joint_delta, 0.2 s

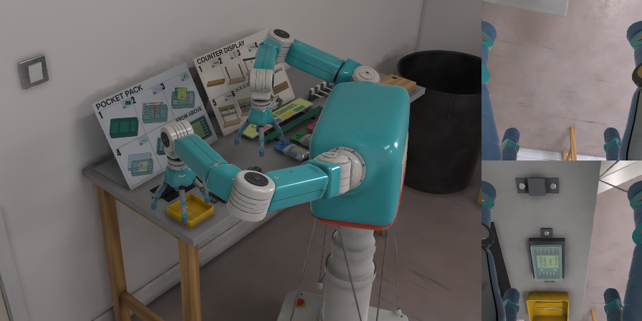R joints 109 31 -71 108 -72 90 171, 332 -2 954, 0 -1 -100, -34 94 -1, 126, tips 0 -73 123, 73 0 123, 0 73 123, -73 0 123. L joints 91 87 -72 104 -74 93 -112, 446 387 960, 1 -1 -100, -87 -50 -1, 126, tips 0 72 123, 72 0 123, 0 -73 123, -73 0 123. Torso joints 328. Base. Camera -129 1677 2000, 25 -80 -54, -95 -30 0

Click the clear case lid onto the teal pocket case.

done
